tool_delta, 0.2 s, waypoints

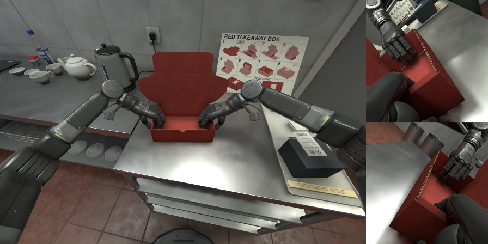R 113 455 386, -13 99 -1, -99 -13 1, 20, tips 15 32 123, 21 67 125, 4 68 124, -13 67 121, -28 66 109. L -118 455 391, 15 99 0, -99 15 3, 8, tips 15 -35 124, 21 -58 126, 4 -59 125, -12 -60 121, -27 -59 109. Base. Head 0 38. Camera 1275, 0 73 68, 100 0 0

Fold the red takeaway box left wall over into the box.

R500499500500500500482t501515495i500485495m500495498r500496499l500498500 L500501500500500500499t500500499i500502499m500500500r500500500l499500500
